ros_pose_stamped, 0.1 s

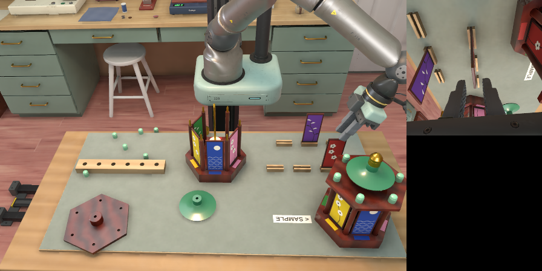R 461 326 164, 0 -42 -91, 100 0 0, 23. Camera 1188 8 820, -74 -6 -67, -5 100 -4
pose: {position: {x: 0.4609, y: 0.3262, z: 0.1637}, orientation: {x: 0.690, y: 0.690, z: -0.153, w: 0.154}}
gripper: {position: 0.0230}

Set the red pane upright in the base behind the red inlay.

pose: {position: {x: 0.4605, y: 0.3253, z: 0.1597}, orientation: {x: 0.691, y: 0.690, z: -0.153, w: 0.153}}
